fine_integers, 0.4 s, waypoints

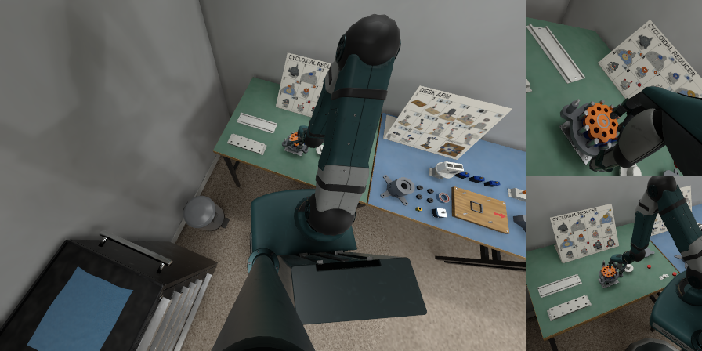R 470 -50 149, -1 0 -100, 99 -16 -1, 42, tips 15 10 127, 21 88 128, 5 44 101. Base. Camera -4 169 926, 36 -2 -93, -7 -100 0
46950,-4960,14930,-23856,-20351,67,4162,1489,955,12678,2126,8850,12789,480,4385,10107,0,0,0

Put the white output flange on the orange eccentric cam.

46948,-4955,14929,-23873,-20346,85,7144,1491,-1229,12331,1525,10550,12389,608,4294,7458,-6,0,4
